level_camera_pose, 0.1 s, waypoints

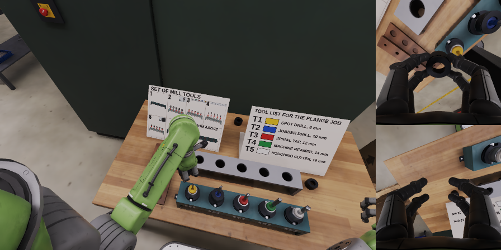R 598 639 123, -1 100 0, -88 0 48, 40, tips 19 -28 147, 18 28 147, -18 28 146, -18 -28 146. L -14 651 295, -1 100 1, 49 1 -87, 30, tips 19 23 145, 18 -23 146, -18 -22 145, -18 22 146. Base. Camera 880, 0 79 62, 100 0 0
R650660281499600500412500548040t500500500i500500500m500500500r500500500 L497663324499600501549501413030t500500500i500500500m500500500r500500500 B500500500

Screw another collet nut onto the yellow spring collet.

R649660281499600500412499548041t500499499 L501660318500600500556500417015t499480492i500531486m500528488r500468485
